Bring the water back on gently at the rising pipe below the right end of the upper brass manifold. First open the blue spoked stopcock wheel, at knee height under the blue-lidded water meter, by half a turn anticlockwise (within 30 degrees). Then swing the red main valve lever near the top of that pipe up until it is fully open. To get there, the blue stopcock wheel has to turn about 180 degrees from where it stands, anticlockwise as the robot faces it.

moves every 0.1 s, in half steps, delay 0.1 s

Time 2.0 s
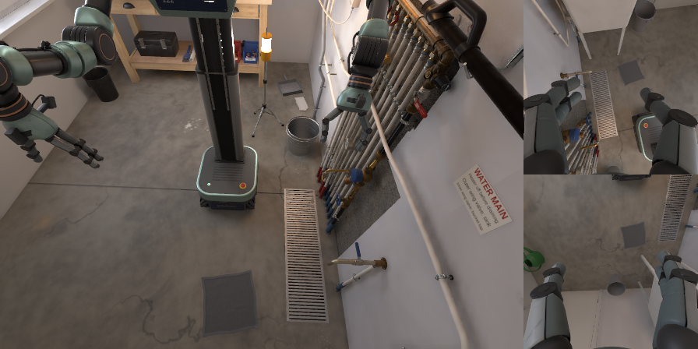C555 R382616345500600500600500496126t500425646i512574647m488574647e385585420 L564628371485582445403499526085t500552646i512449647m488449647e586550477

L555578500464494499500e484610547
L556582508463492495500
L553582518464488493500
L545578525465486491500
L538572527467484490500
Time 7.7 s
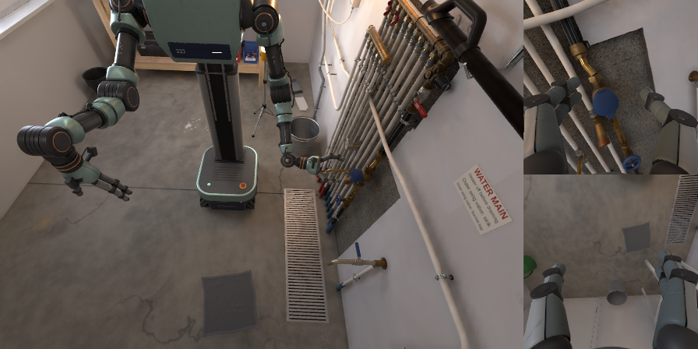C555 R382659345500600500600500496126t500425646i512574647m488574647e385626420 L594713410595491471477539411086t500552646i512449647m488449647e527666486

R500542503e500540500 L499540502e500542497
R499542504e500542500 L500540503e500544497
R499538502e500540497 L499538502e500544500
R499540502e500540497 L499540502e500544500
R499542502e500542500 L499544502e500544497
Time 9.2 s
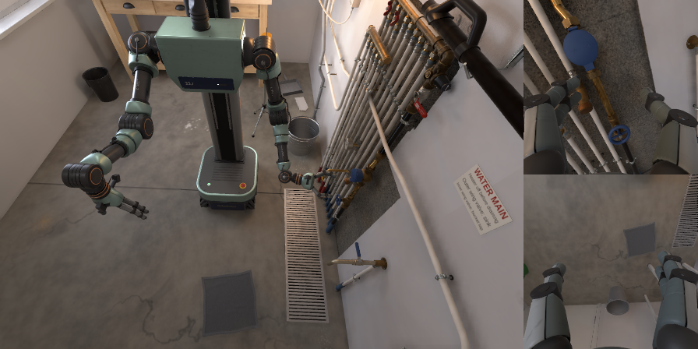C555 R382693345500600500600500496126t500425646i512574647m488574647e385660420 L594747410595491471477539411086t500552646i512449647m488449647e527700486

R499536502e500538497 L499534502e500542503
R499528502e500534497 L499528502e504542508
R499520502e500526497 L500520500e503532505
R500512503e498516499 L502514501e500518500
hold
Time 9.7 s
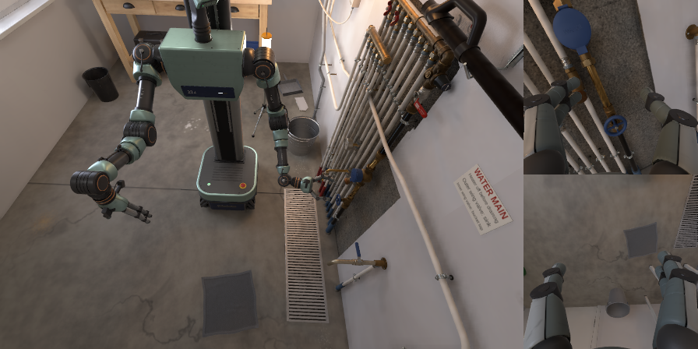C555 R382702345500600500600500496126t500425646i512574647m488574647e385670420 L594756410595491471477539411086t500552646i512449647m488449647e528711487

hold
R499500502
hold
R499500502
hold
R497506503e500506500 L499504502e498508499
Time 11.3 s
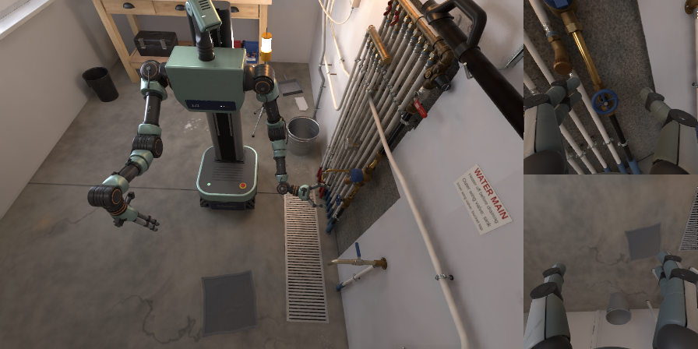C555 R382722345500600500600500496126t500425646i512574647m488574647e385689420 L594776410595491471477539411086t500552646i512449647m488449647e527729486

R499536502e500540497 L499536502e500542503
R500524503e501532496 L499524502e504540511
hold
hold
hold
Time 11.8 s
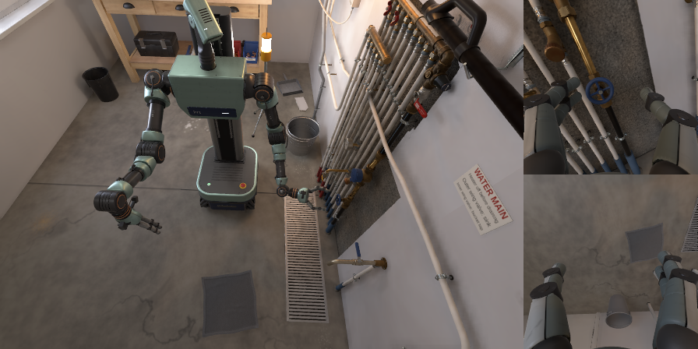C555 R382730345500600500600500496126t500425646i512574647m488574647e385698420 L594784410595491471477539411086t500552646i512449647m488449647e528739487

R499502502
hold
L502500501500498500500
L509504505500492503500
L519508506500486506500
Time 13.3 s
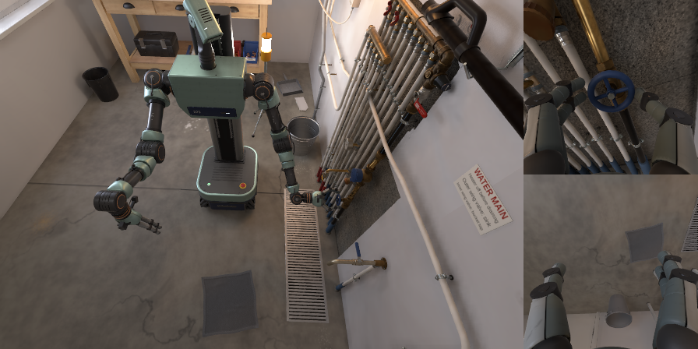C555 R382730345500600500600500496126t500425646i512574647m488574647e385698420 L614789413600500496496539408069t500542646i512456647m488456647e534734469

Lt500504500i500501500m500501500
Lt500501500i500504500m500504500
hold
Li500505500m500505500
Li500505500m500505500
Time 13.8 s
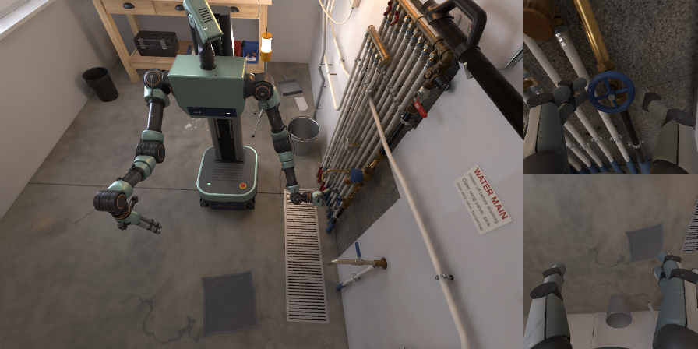C555 R382730345500600500600500496126t500425646i512574647m488574647e385698420 L615789413600500496496539408071t500547646i512459647m488459647e534734469

Li500505500m500505500
Li500505500m500505500
Li500505500m500501500
Li500505500
Lt500494500i500504499m500504499
Lt500482498i500512497m500513497
Lt500470494i500522494m500523495
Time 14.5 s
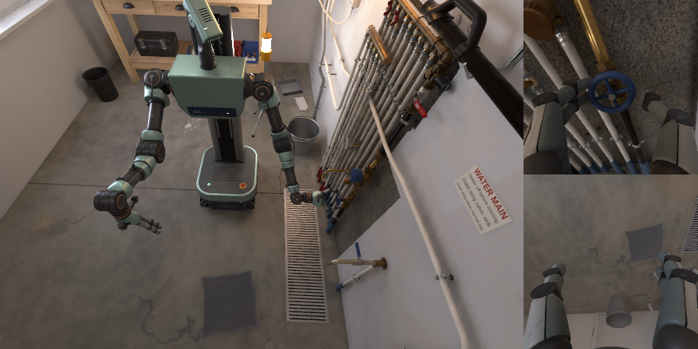C555 R382730345500600500600500496126t500425646i512574647m488574647e385698420 L615789413600500496496539408065t500546646i512465647m488463647e534734469

Lt500466490i500527492m500528492
Lt500467491
Lt500464489i500530491m500531491
hold
Li500530491
hold
L494500500492498501500
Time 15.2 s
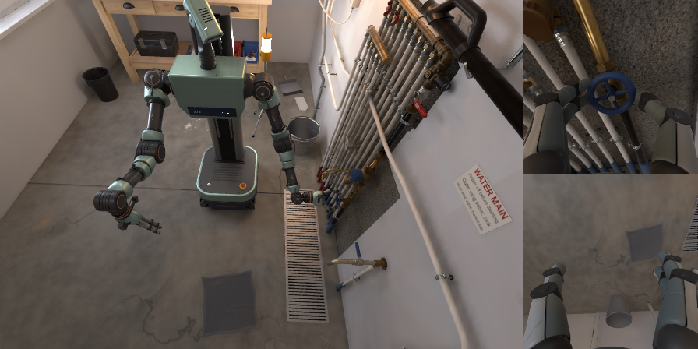C555 R382730345500600500600500496126t500425646i512574647m488574647e385698420 L615788413600500496496539408055t500539645i512468646m488466646e535734469

L494500500476498501500
L493500502456498502500
L489502504438498502500
L487502502420498505500
L487502502407500505500
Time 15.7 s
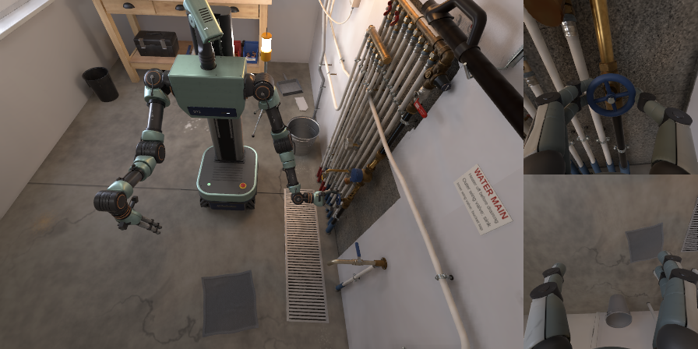C555 R382730345500600500600500496126t500425646i512574647m488574647e385698420 L616788413600500496496513401051t500537645i512471646m488468646e535733468

L489502501397500504500
L487502500394498504500
L487500500393498506500
L487500500393498506500
R499498502 L486500498393500506500
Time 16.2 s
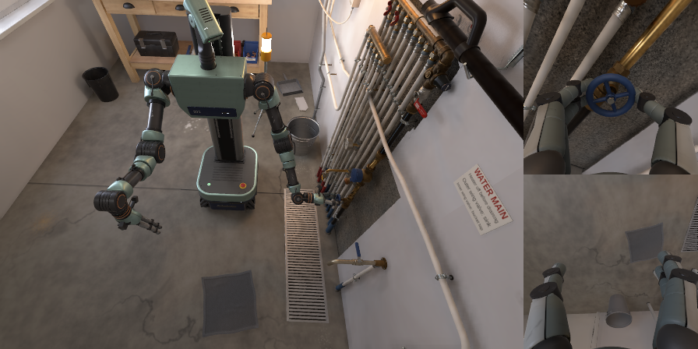C555 R382730345500600500600500496126t500425646i512574647m488574647e385698420 L616788413600499496497441419050t500537644i512471646m488468646e535734469

L487498497393500506500
L487498497393500506500
L487496497393498506500
L485496496394498504500
L485496496391500505500
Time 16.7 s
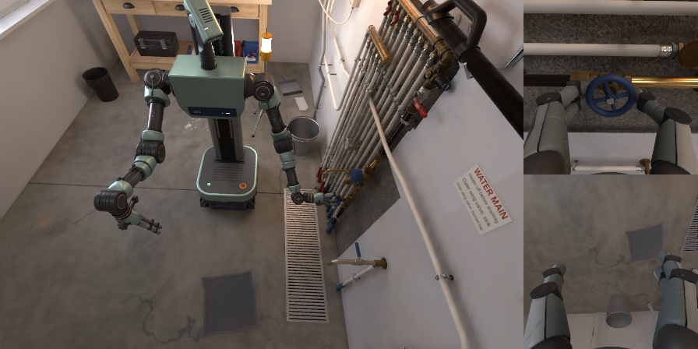C555 R382730345500600500600500496126t500425646i512574647m488574647e385698420 L617789414600500496500400496050t500536644i512471646m488468646e535734469

L485494496393500506500
L485492496393500506500
L487492497400500504500
L486492498411500503500
L486490498425500502500
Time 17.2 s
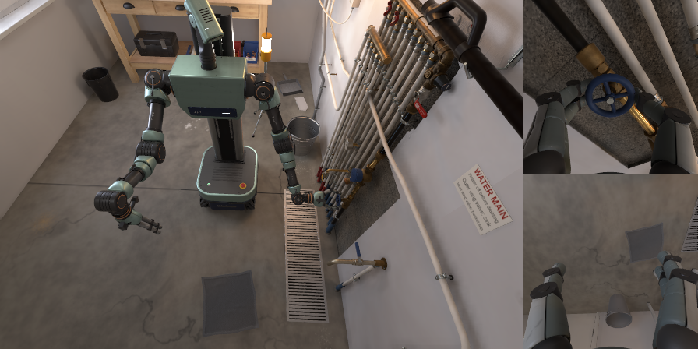C555 R382730345500600500600500496126t500425646i512574647m488574647e385698420 L617790413600500497503436576050t500536644i512470646m488468646e535733468

L486490498443502502500
L486490498463502500500
hold
hold
L484490500494502500500t500470491i500526492m500528492
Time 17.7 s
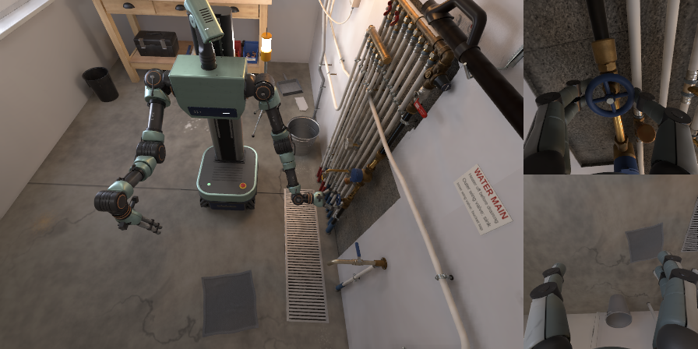C555 R382730345500600500600500496126t500425646i512574647m488574647e385698420 L617790413600500497503478598049t500536644i512470646m488468646e535733467

Lt500485497i500513497m500514497
Lt500501500i500501500m500500501
L487490500t500502500i500499500m500499500
Lt500502500i500499500m500499500
Lt500503500i500499499m500498499
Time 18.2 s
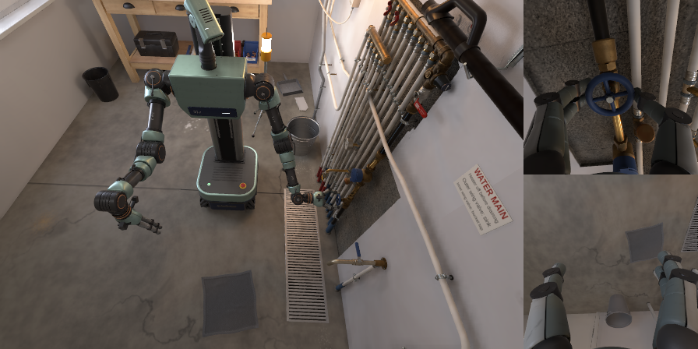C555 R382730345500600500600500496126t500425646i512574647m488574647e385698420 L616789413600501497503479598056t500538645i512467647m488464647e535734468

Lt500507500i500491499m500492499
L493496502t500509500i500489499m500491499
R499498502 Li500490499
Lt500501501i500496500m500497500
Lt500499501i500499500m500498500
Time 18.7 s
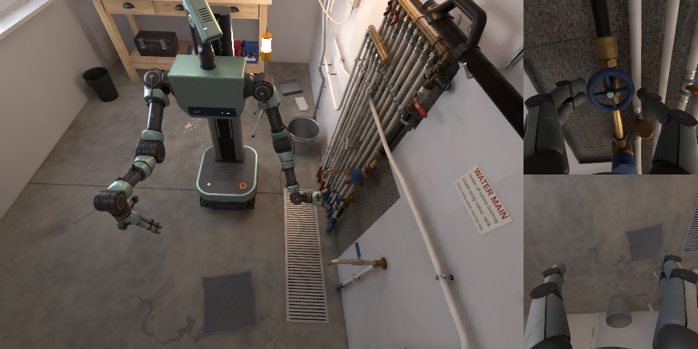C555 R382730345500600500600500496126t500425646i512574647m488574647e385698420 L615789413600500496504481598075t500548645i512455647m488456646e534734469

L489498501t500501500i500498500m500497500
L472496502t500502500
L448488503
L429476500503498500500
R500498503 L432450497508498499500
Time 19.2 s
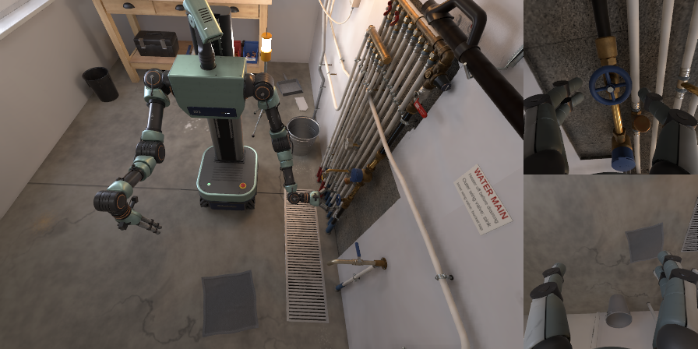C555 R382730345500600500600500496126t500425646i512574647m488574647e385698420 L611789413600501496504481598079t500549645i512453647m488453646e532735473

L450418491515498497500
L473396488518498497500
L490386484520498498500
L500386484523498498500
L501380483525498498500
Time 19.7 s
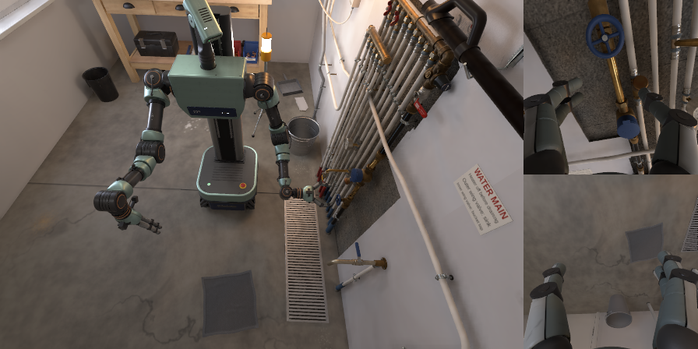C555 R382730345500600500600500496126t500425646i512574647m488574647e385698420 L598768411600501498502468595079t500549645i512452646m488452646e533737485

L501384483525498498500
L501382483527498499500
L503384484528496498500
L503384484528496498500
L501384483530496499500
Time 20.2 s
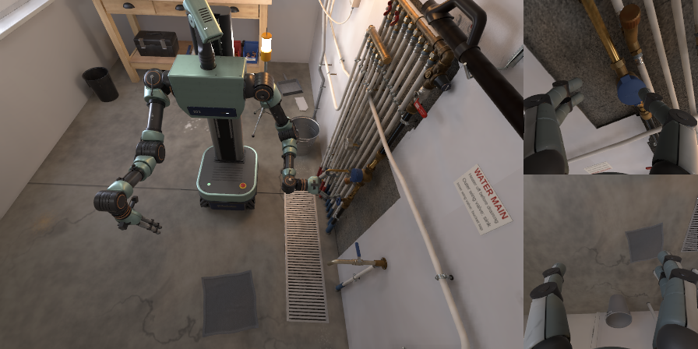C555 R382730345500600500600500496126t500425646i512574647m488574647e385698420 L599739406600501500501447585080t500549645i512452646m488452646e544732486

L501384483530496499500
L502388486530498499500
L502386486530498499500
L500384484531496500500
L501384483531496500500
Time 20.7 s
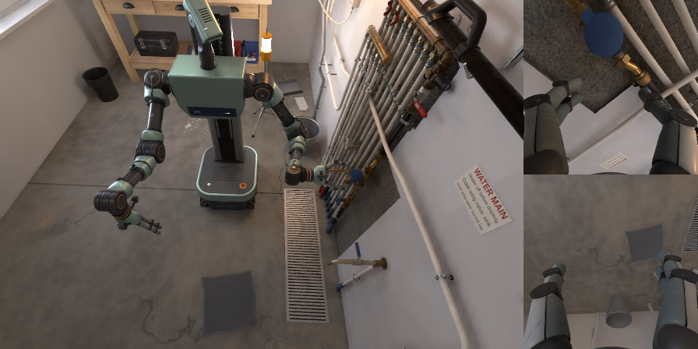C555 R382730345500600500600500496126t500425646i512574647m488574647e385698420 L599709402600500502499426568080t500549645i512452646m488452646e554724477

L500386484531498500500
L502384486531498500500
L502384486531496500500
L504386485528496501500
L507384485528498501500
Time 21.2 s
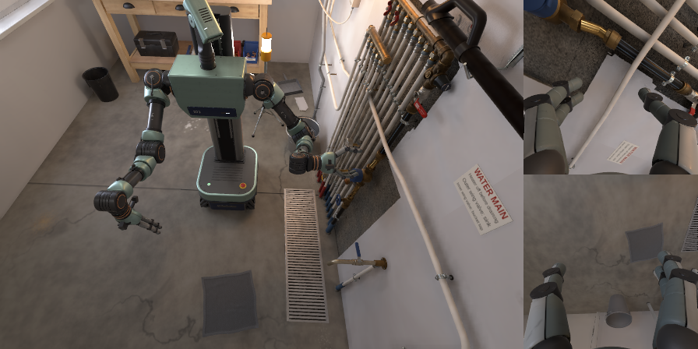C555 R382730345500600500600500496126t500425646i512574647m488574647e385698420 L600680397600501506498411545080t500549645i512452646m488452646e559716463

L510384488528498501500
L513386490528498501500
L518386491526498501500
L522386493526498501500
L524386494526498501500
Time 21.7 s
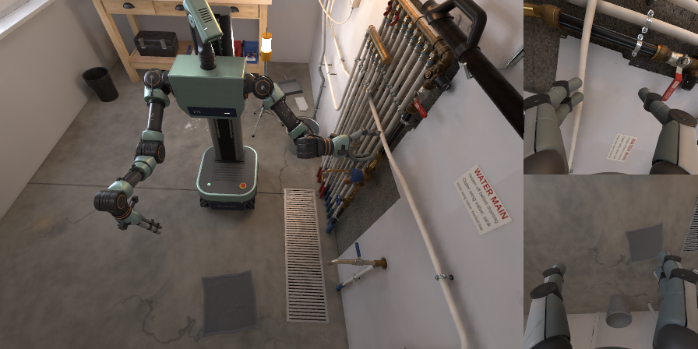C555 R382730345500600500600500496126t500425646i512574647m488574647e385698420 L602654394600501508499403523080t500549645i512452646m488452646e558705445

L528386495523498501500
L529390496521498500500
L531398497517500499500
L531408500513500500500
L526428501508500499500
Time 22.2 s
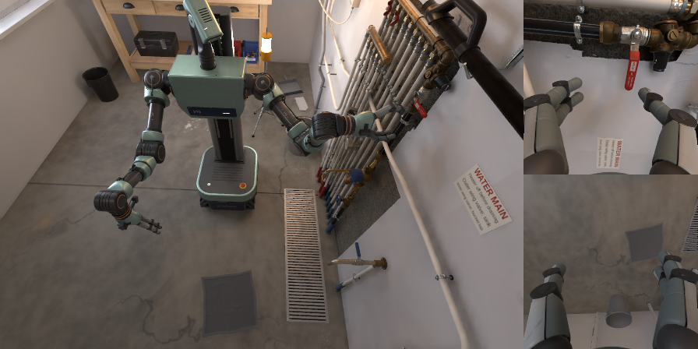C555 R382730345500600500600500496126t500425646i512574647m488574647e385698420 L611623392599501510500400502080t500549645i512452646m488452646e555689430

L519446503
L509468502
L503484503
hold
hold
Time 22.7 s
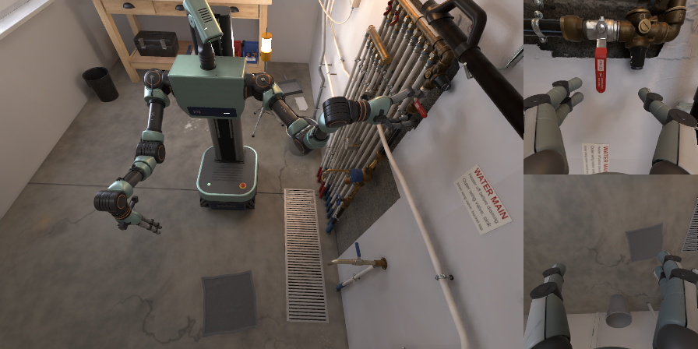C555 R382730345500600500600500496126t500425646i512574647m488574647e385698420 L616611392599500511501400498080t500549645i512452646m488452646e553680425

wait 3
L496496505
hold
hold
L500496503
L509496505
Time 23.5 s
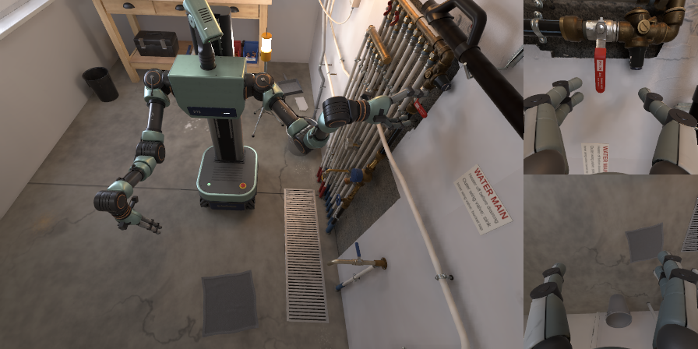C555 R382730345500600500600500496126t500425646i512574647m488574647e385698420 L615611392599500511500400498080t500549645i512452646m488452646e554680425

L520496507
L532496509
L536496510
L532492509497500500500
L523488507
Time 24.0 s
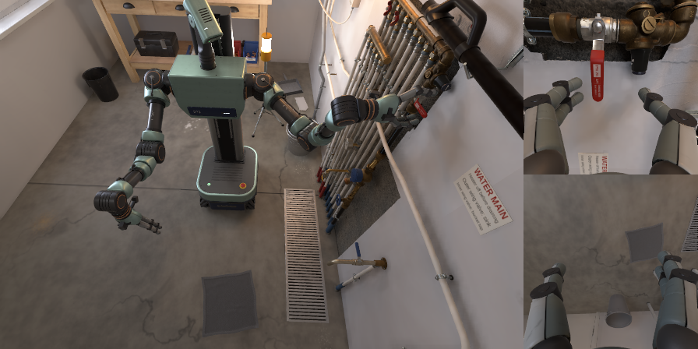C555 R382730345500600500600500496126t500425646i512574647m488574647e385698420 L622611393599500511500400498080t500549645i512452646m488452646e557679428

L512484505
L503482505498502499500
L498476506488502498500
L497470510474500496500
L496468515466500497500
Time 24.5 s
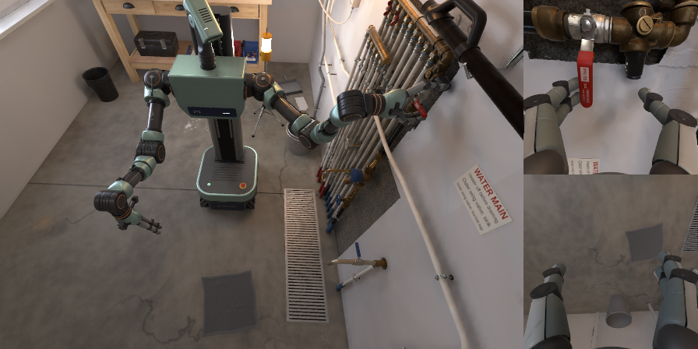C555 R382730345500600500600500496126t500425646i512574647m488574647e385698420 L625607394600500510500400505081t500549645i512451646m488450646e558675428

L494464519463500495500
L492460522460500495500i500506501m500509501
L491458523458500493500i500509501m500515502
L491460526460500495500i500512501m500519502
L491462529460500495500i500514501m500521502
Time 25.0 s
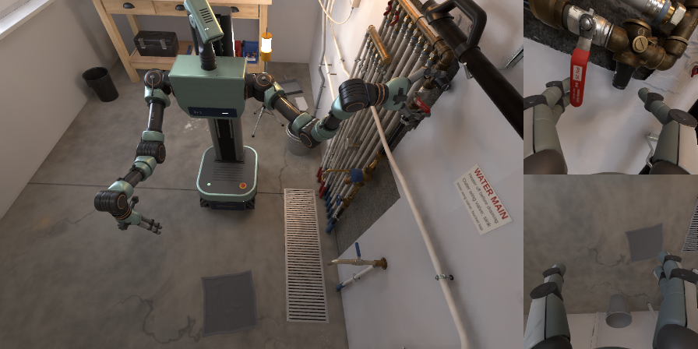C555 R382730345500600500600500496126t500425646i512574647m488574647e385698420 L625601398599501510497407536090t500549645i512444646m488440645e558671426

L490466531460500495500i500515501m500523501
L490468533460500495500i500516501m500523501
L490470536460498495500i500516500m500523500
L490472539459498496500i500515500m500522500
L489476541459500496500i500514500m500521499
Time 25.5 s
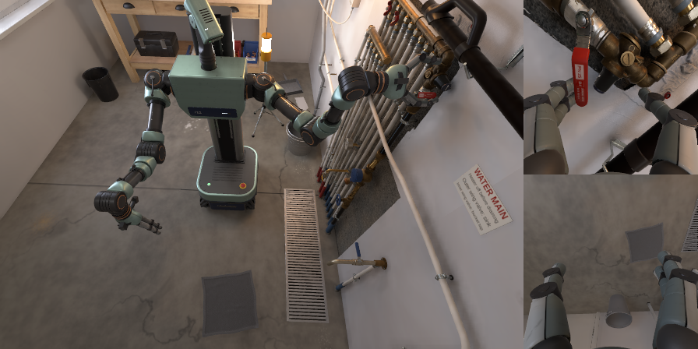C555 R382730345500600500600500496126t500425646i512574647m488574647e385698420 L625596403600500510494422562083t500549646i512449647m488448646e559669427

L489478543461500496500i500513500m500520499
L490480546461500496500i500513500
L488482545460500495500
L488486548459500496500
R496496505 L488490548460498498500
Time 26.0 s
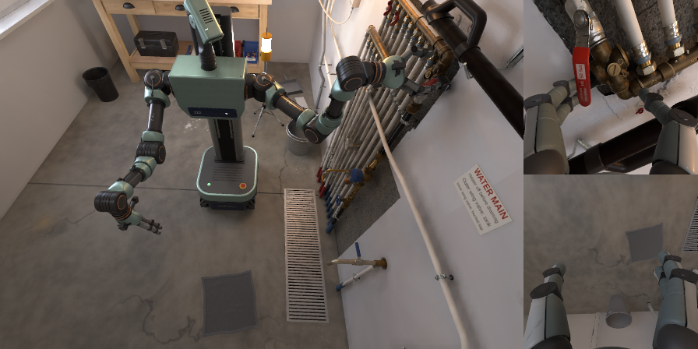C555 R382730345500600500600500496126t500425646i512574647m488574647e385698420 L624593411600500510492447585079t500549645i512453647m488453647e563668430

L489492551461498496500i500511499m500516499
L488496548461500496500m500515499
L490498549461500496500
L490502549463500497500i500510499m500514499
L488504545464500499500
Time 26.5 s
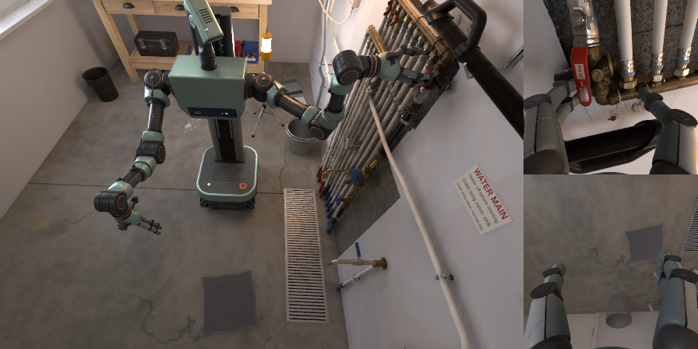C555 R382730345500600500600500496126t500425646i512574647m488574647e385698420 L623593419600499510490479597079t500549645i512453646m488454647e568668437

L490504539472500499500i500511500m500513499
L491502529484500500500i500511500
hold
Li500514500
L490494521i500515500
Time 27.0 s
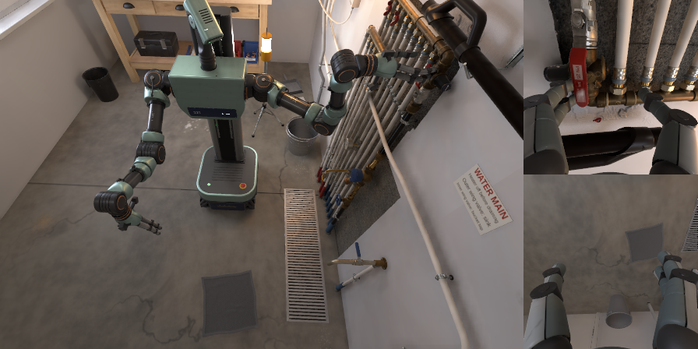C555 R382730344500600500600500496126t500425646i512574647m488574647e385698420 L623595423600500510490498600083t500549645i512449646m488449646e573669444

Li500516500m500519500
Li500517500
L490494518t500506500i500511501m500514501
L487496510t500515500i500502503m500505503
L480498499t500522500i500491503m500493504
L462500492t500517501i500486503m500488504
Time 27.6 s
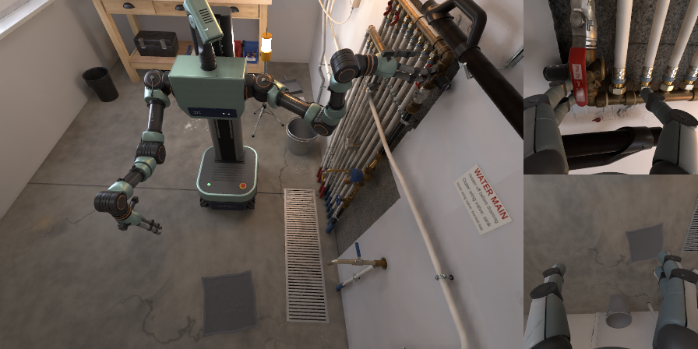C555 R382730345500600500600500496126t500425646i512574647m488574647e385698420 L622595424599500510490498599091t500555646i512447647m488447647e572669442

L443502483i500486501m500488502
L426504479t500506499i500488498m500489498
L419502478m500492497
L421500482t500503499i500496498m500494497
L429498487
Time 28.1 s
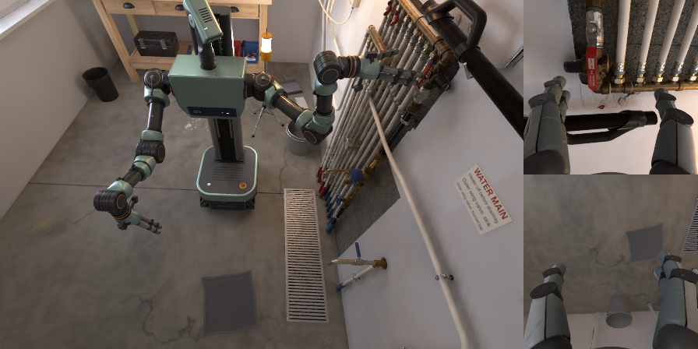C555 R382730345500600500600500496126t500425646i512574647m488574647e385698420 L610595421600500510490499600126t500573646i512429649m488431650e561672429

L447498492i500499499
L461498493m500499499
L479498497
L492498501
R500498503
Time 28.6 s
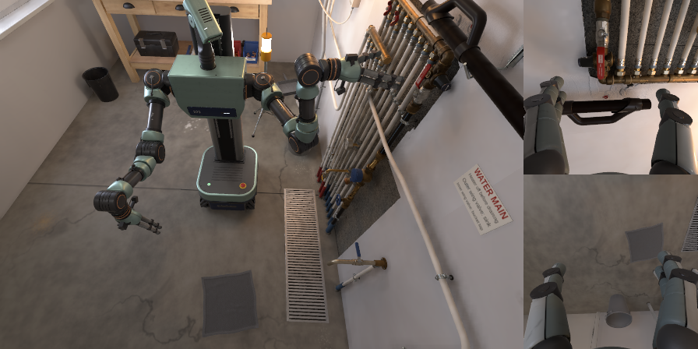C555 R382730345500600500600500496126t500425646i512574647m488574647e385698420 L595595417600500510490498600126t500575645i512426647m488426647e547673419

hold
hold
hold
hold
hold
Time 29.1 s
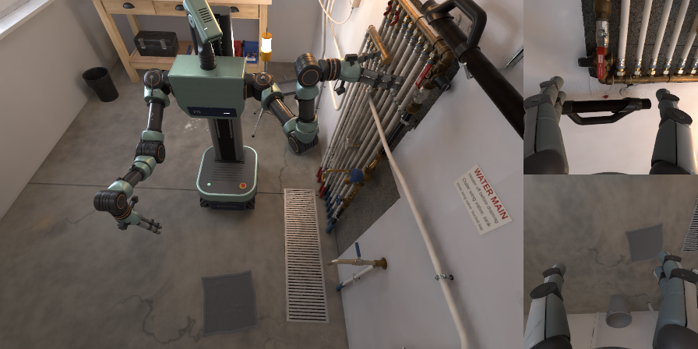C555 R382730345500600500600500496126t500425646i512574647m488574647e385698420 L595595417600500510490498599126t500575645i512426647m488426647e547673419

hold
hold
hold
hold
hold
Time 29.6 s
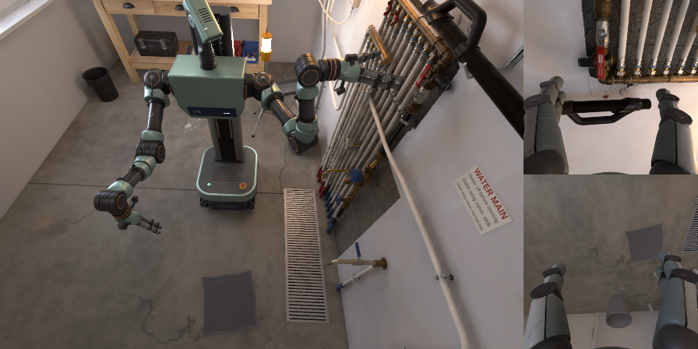C555 R382730345500600500600500496126t500425646i512574647m488574647e385698420 L595595417600500510490498599126t500575645i512426647m488426647e547673419

done
